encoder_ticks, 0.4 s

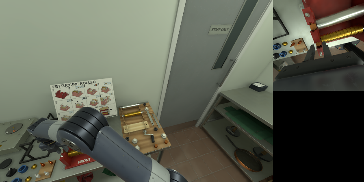R joints -56 54 57 0 69 55, 383 483 130, 0 0 -100, 1 -100 0, 28. Torso joints 568. Base. Camera 25 134 749, 78 -20 -59, -25 -97 0
1410,2659,2701,2052,2831,2676,28,568,0,0,2048

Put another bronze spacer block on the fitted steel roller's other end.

1412,2641,2701,2051,2848,2686,28,568,0,0,2048
